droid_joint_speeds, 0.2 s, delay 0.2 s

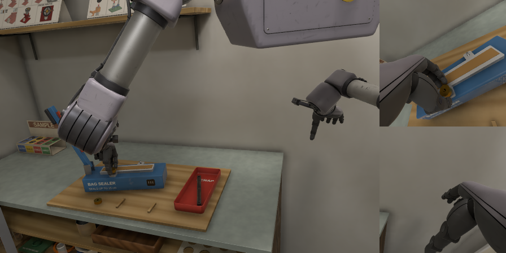R joints -36 7 131 143 60 -107, 304 -285 172, 33 -8 -94, 55 -79 26, 96, tips 15 -12 123, 26 105 124, 5 106 125, -16 106 122, -40 102 103. L joints -15 39 93 46 -41 -12, 396 475 102, -1 -1 -100, -99 17 1, 31, tips 15 -25 124, 23 -71 125, 5 -70 125, -12 -43 56, -28 -40 51. Torso joints 722. Base. Camera -562 318 570, 93 -14 -34, -18 -98 -9

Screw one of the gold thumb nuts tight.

[0.00, -0.01, 0.00, 0.00, -0.01, -0.01, 0.00, 0.000, 0.000, 0.000, 0.000, 0.000, 0.000, 0.000, 0.000, 0.000, 0.000, 0.000, 0.000, 0.000, 0.000, 0.000, 0.25, -0.56, -0.14, -1.61, -0.81, 2.13, 0.68, 0.000, 0.000, 0.000, 0.000, 0.000, 0.000, 0.000, 0.000, 0.000, 0.001, 0.006, 0.018, -0.001, 0.002, 0.007, 0.000, 0.000, 0.000, 0.00]
